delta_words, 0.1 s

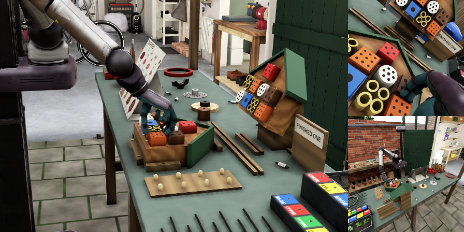R -42 449 1250, -1 100 -1, 98 1 22, 46, tips 15 14 125, 24 76 126, 7 76 126, -10 43 56, -22 42 51. Base. Camera 561, 1 31 95, 100 -2 0

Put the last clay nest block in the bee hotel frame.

R left 1 up 15 open 21t500486500i500516500m500516500r500498503l500498503 B500500500
